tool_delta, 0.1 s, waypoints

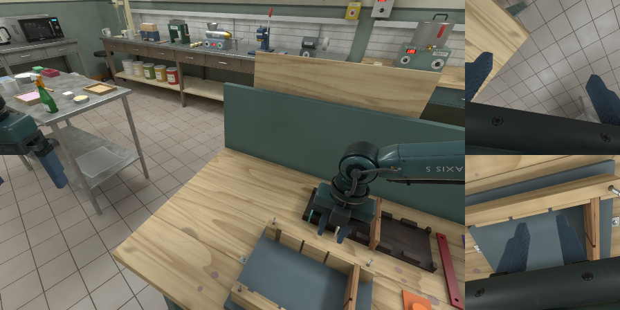R 230 459 320, 0 100 -1, 87 0 -50, 32. L -371 277 304, 0 100 1, -100 0 0, 110. Base. Head 0 36. Camera 593, 0 59 81, 100 0 0

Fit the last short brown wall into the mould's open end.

R599557500500500500500 L500500501500501500500 B500501500 E501498
